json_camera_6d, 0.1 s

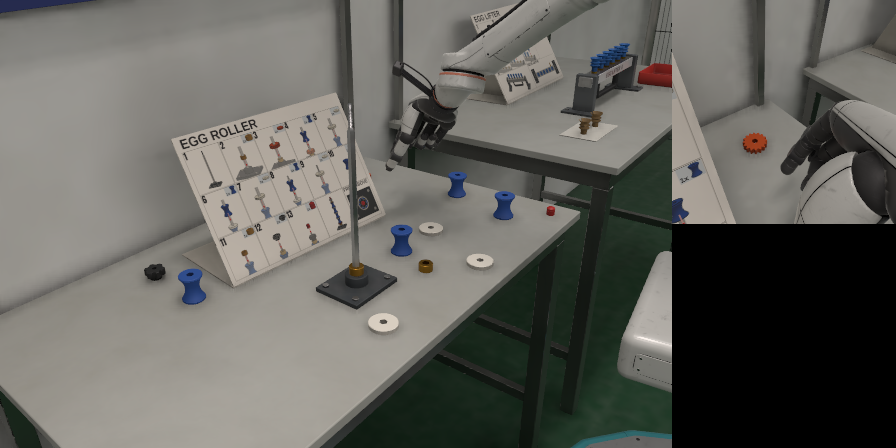R 133 -156 1394, -44 76 48, 19 -44 88, 44, tips 22 21 177, 21 111 178, 9 62 105, -14 57 94, -31 56 85. Base. Camera 617, -5 -89 -44
{"arm": {"position": [0.133, -0.156, 1.394], "rotation": [-0.879, -0.473, -0.052, 0.186, -0.441, 0.878], "gripper": 0.044, "thumb": [0.022, 0.021, 0.177], "index": [0.021, 0.111, 0.178], "middle": [0.009, 0.062, 0.105], "ring": [-0.014, 0.057, 0.094], "little": [-0.031, 0.056, 0.085]}, "base": [0.000, 0.000, 0.000]}

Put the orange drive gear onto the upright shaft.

{"arm": {"position": [0.128, -0.174, 1.445], "rotation": [-0.876, -0.479, -0.059, 0.185, -0.447, 0.875], "gripper": 0.044, "thumb": [0.022, 0.021, 0.177], "index": [0.021, 0.110, 0.178], "middle": [0.008, 0.062, 0.106], "ring": [-0.014, 0.057, 0.093], "little": [-0.030, 0.056, 0.085]}, "base": [0.000, 0.000, 0.000]}
